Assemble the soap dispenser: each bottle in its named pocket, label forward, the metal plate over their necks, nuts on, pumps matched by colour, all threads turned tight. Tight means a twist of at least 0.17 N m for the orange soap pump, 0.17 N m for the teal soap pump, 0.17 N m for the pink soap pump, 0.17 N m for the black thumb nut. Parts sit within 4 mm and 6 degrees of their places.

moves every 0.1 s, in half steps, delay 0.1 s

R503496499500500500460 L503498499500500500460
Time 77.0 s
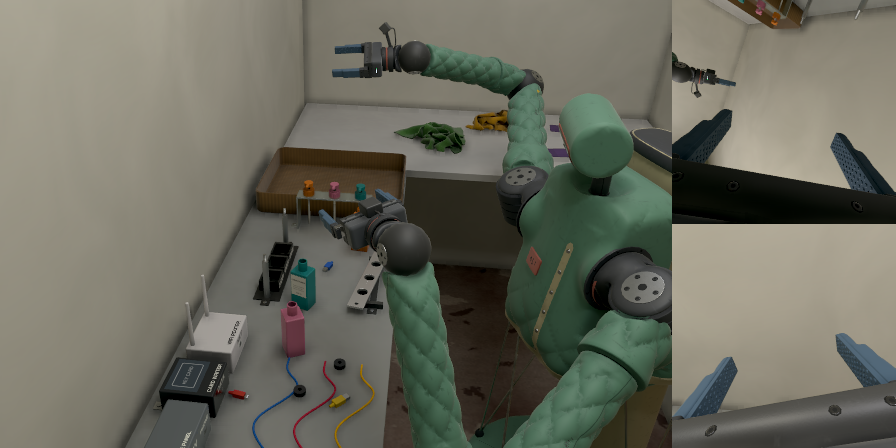C530 R499615681401507508506473596110e654652741 L507641520462511592410517461110e561743417

R503498497500500500460 L503500499500500500460
R504502495500500500460 L501502498500500500460
R507514488501500498460 L494514500496500499460
R509530478500502496481 L482532501492502499481
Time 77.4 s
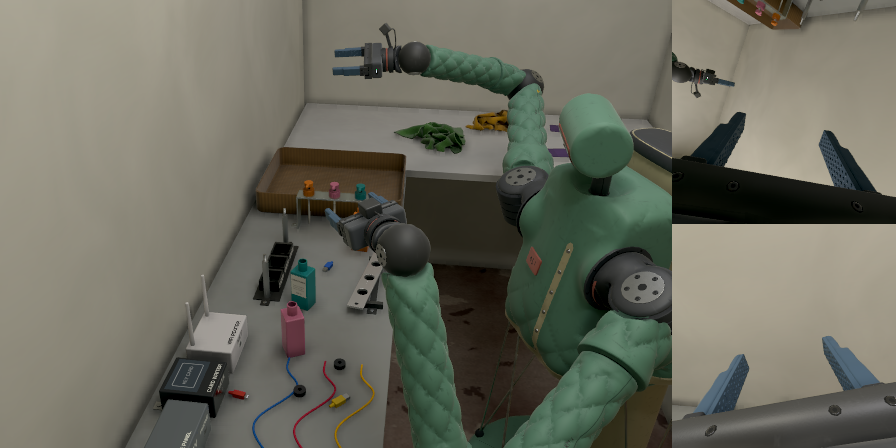C530 R499616680401507508506474596072e654652741 L507641521462511592410517461072e561743417

R512552464495504485500e480490501 L473554504480504496500
R515576452492508471500e470472499 L464572505465506490500
R520590445490510460500e458458496 L460582503455508489500
R521596442488512454500e445454497 L458586503451508489500
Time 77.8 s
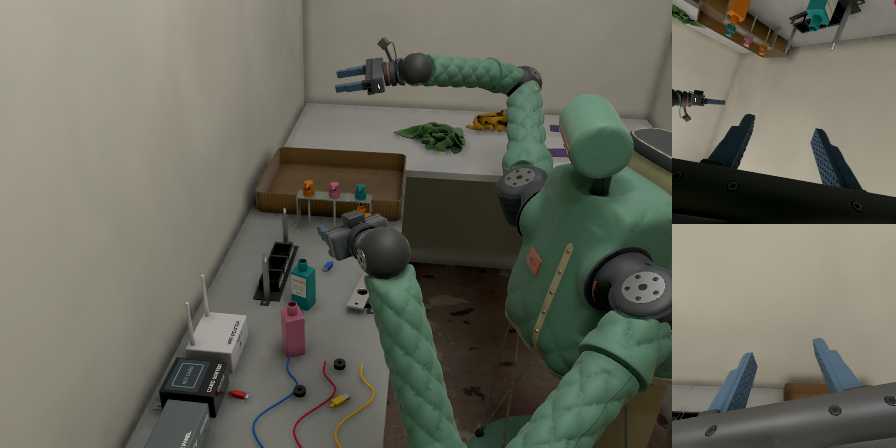C530 R501627674402519511506476597063e652650741 L501652522465526590409515461063e562741415

R524600441485512451500e430458498 L458588503449508488500
R524602441484514448500e415458498 L457588500446508489500
R526600441484514448500e406466499 L457588500446508489500
R526598439483512450500 L458586498448508490500
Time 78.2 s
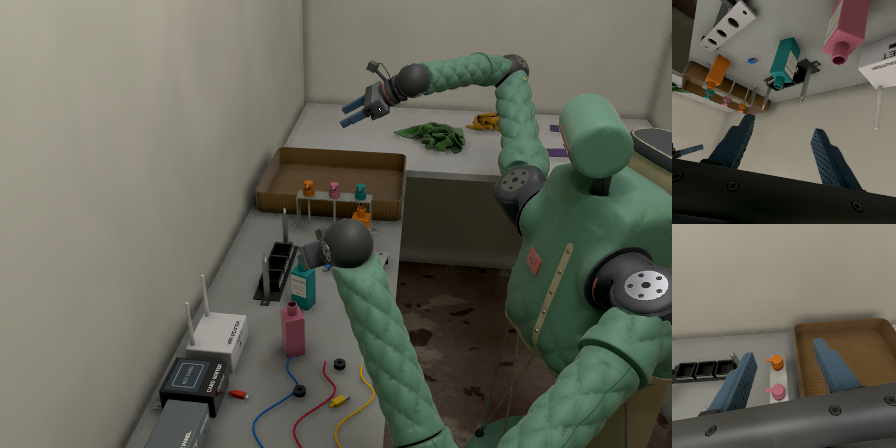C530 R505649662416552516508483598063e640640740 L491672523474560576408508463063e557730413

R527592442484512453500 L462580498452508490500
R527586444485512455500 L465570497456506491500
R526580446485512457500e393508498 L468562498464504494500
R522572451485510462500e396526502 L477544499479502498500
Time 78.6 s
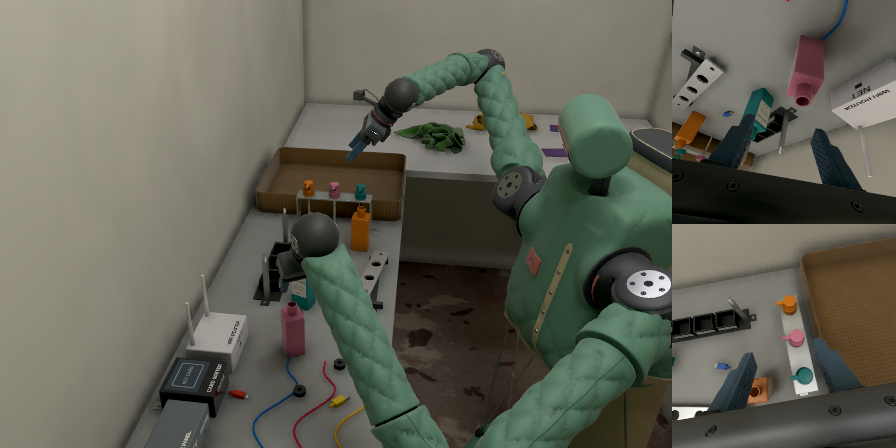C530 R511672648445582515514492599063e621636739 L481691522485586548406502466063e551719415

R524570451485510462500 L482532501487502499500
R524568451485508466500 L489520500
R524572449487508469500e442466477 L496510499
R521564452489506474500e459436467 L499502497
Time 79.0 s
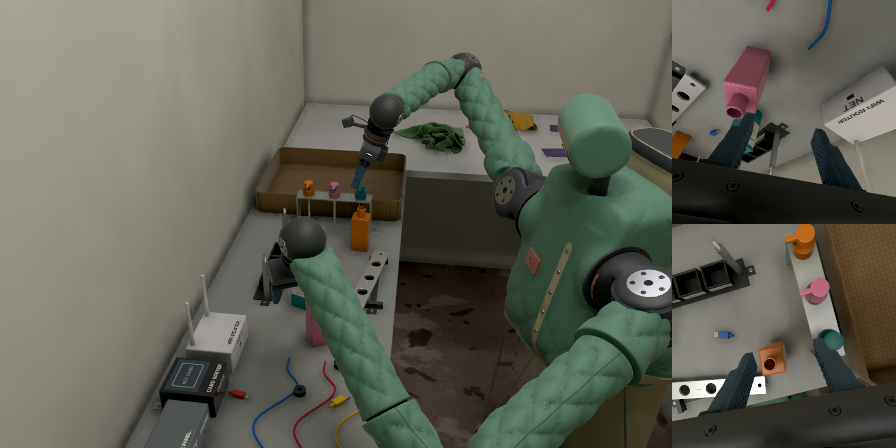C530 R515686639467594509519497598063e603638738 L477698523486590541405500468063e549717417

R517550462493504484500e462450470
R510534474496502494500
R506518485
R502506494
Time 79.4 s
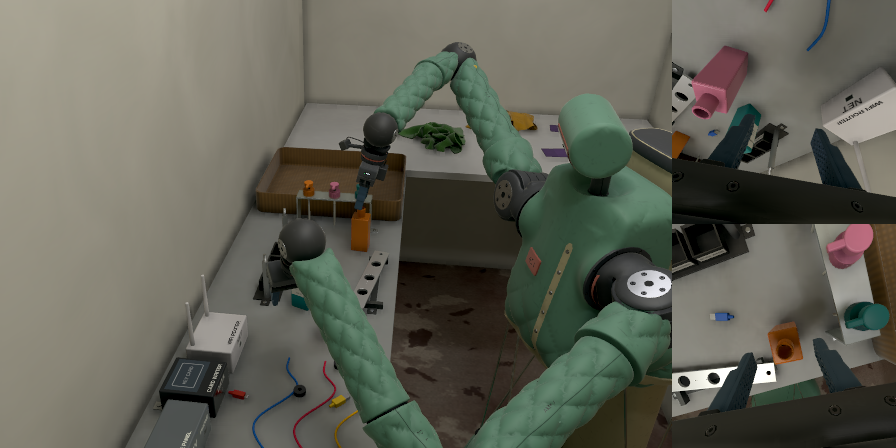C530 R518698631480598505522499597063e597629733 L477699523486590542405500467063e549718417

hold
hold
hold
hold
